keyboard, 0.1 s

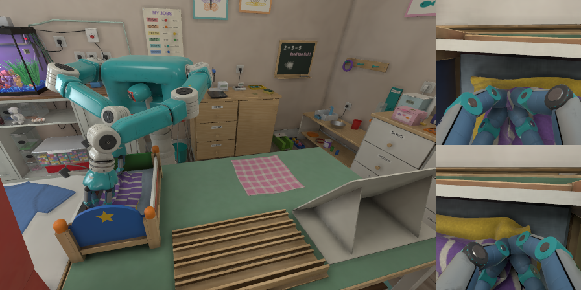R -374 461 576, -17 95 -26, 48 31 82, 0, tips 0 -3 123, 7 0 122, 0 11 123, -11 0 119. L -336 458 412, -17 95 -26, -85 -1 52, 7, tips 0 12 121, 8 0 123, 0 -9 123, -7 0 123. Base. Camera 546, 1 50 87, 100 -3 0

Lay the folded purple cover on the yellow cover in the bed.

R> d2 w1 thumb 0 -12 6 index 12 0 8 middle 0 12 8 ring -9 0 5 L> d1 r1 w1 x7 thumb 0 8 4 index 13 0 8 middle 0 -13 8 ring -13 0 9
